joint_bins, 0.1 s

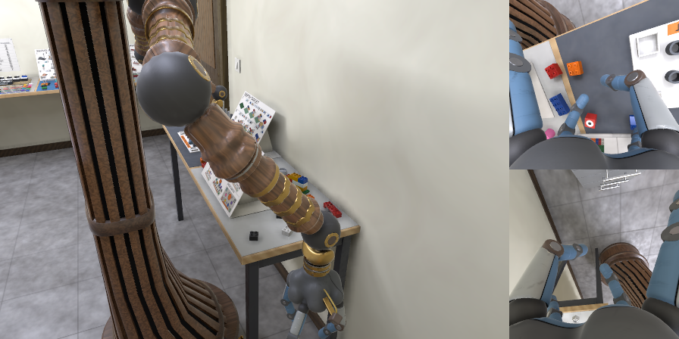R joints 106 82 -140 97 70 -42 -122, 257 -690 119, 0 0 -100, -59 81 0, 41, tips 0 -31 179, 146 0 157, 0 30 179, -145 0 159. L joints 91 58 -119 78 71 -76 -61, 375 581 64, -29 -16 -94, -49 87 0, 40, tips 0 30 179, 145 0 158, 0 -30 179, -148 0 155. Torso joints 613. Base. Camera -112 -1227 864, 34 82 -45, 92 -38 0

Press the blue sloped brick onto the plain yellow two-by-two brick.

128 128 128 128 128 128 128 54 128 128 128 128 128 128 128 128 128 128 128 128 129 128 127 130 127 128 129 53 128 128 128 128 128 128 128 128 128 128 128 129 128 128 128 128
